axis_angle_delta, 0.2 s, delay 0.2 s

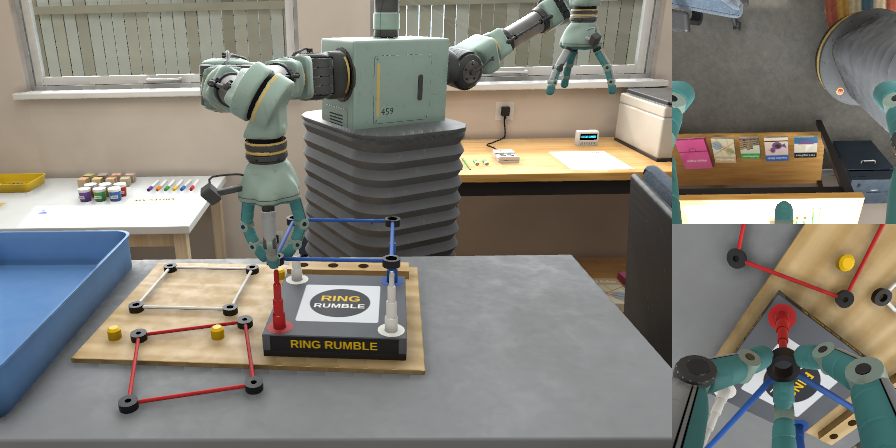R 552 -505 174, -2 2 -100, -90 44 3, 21, tips 0 -19 146, 16 9 147, -16 9 146. L 299 395 328, 0 0 -100, 0 -100 0, 142, tips 0 82 147, 71 -41 147, -71 -41 147. Base. Camera 1346 -809 528, -83 43 -34, 47 88 -2

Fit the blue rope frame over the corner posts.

right position: 0.0 0.1 -1.6; rotation: 0.85 0.29 0.43 1.1; gripper: 0.6; thumb: -0.1 1.5 -0.7; index: -1.5 -1.1 -0.8; middle: 1.9 -1.2 -1.2
left position: 0.0 0.0 0.0; rotation: -0.50 0.70 -0.51 0.1
base: 0.0 0.0 0.0
